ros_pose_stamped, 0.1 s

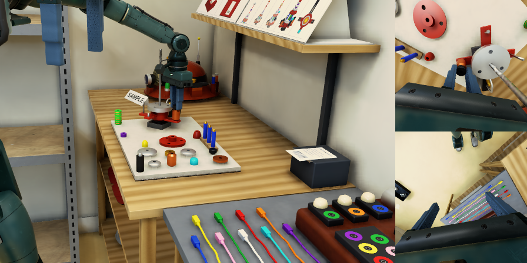R 381 -169 1176, 0 0 -100, 0 100 0, 110. L 312 695 865, 0 0 -100, -75 66 0, 21. Base. Camera 659 -739 1273, -18 93 -32, 98 20 4
right_pose: {position: {x: 0.3811, y: -0.1690, z: 1.1761}, orientation: {x: 0.000, y: -1.000, z: 0.000, w: 0.000}}
right_gripper: {position: 0.1100}
left_pose: {position: {x: 0.3124, y: 0.6950, z: 0.8649}, orientation: {x: 0.414, y: -0.910, z: 0.002, w: 0.001}}
left_gripper: {position: 0.0214}
base: {forward: 0.0000, left: 0.0000, turn_left: 0.000}

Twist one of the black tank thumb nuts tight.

right_pose: {position: {x: 0.3810, y: -0.1688, z: 1.1761}, orientation: {x: 0.000, y: -1.000, z: 0.000, w: 0.000}}
left_pose: {position: {x: 0.3117, y: 0.6963, z: 0.8649}, orientation: {x: 0.410, y: -0.912, z: 0.002, w: 0.001}}
left_gripper: {position: 0.0324}
base: {forward: -0.0001, left: 0.0001, turn_left: 0.000}
